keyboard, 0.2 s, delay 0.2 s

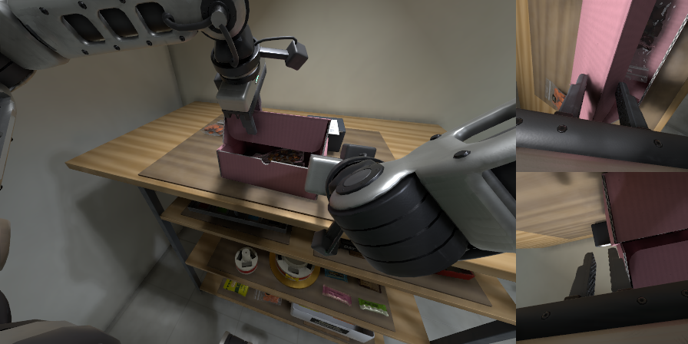R 150 188 259, 28 42 86, -95 1 30, 18. L -8 139 366, 16 84 51, -26 54 -80, 39. Base. Camera 295, 0 61 79, 100 0 0

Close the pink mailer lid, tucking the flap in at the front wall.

R> d13 r12 s3 k3 e2 L> a2 f8 s8 k3 j1 z24
